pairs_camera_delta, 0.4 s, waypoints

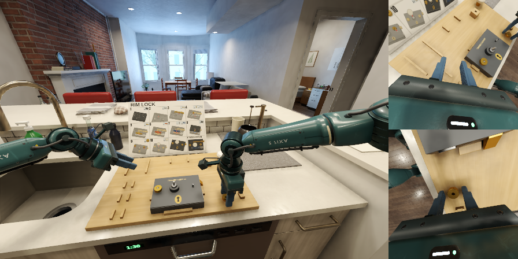R 111 232 481, 0 91 41, -13 -41 90, 41. L -233 124 513, 59 46 67, 58 33 -74, 34. Base. Camera 1358, 0 -91 -41

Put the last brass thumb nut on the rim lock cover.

R: position x=+0 y=+0 z=+0 grip=-40 | L: position x=+0 y=+0 z=+0
